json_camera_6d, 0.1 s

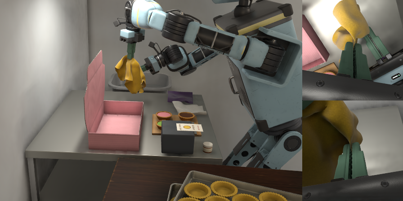R -83 -129 1597, -91 42 1, -16 -37 92, 2. L -92 -199 1533, -12 90 41, 64 -25 73, 2. Base. Camera 580, 3 -94 -35
{"right": {"position": [-0.083, -0.129, 1.597], "rotation": [-0.384, -0.831, -0.403, -0.162, -0.369, 0.915], "gripper": 0.002}, "left": {"position": [-0.092, -0.199, 1.533], "rotation": [-0.760, -0.350, 0.547, 0.639, -0.251, 0.727], "gripper": 0.002}, "base": [0.000, 0.000, 0.000]}

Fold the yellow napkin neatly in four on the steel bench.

{"right": {"position": [-0.079, -0.143, 1.599], "rotation": [-0.431, -0.779, -0.455, -0.265, -0.373, 0.889], "gripper": 0.000}, "left": {"position": [-0.088, -0.204, 1.533], "rotation": [-0.712, -0.378, 0.591, 0.691, -0.231, 0.685], "gripper": 0.000}, "base": [0.000, 0.000, 0.000]}
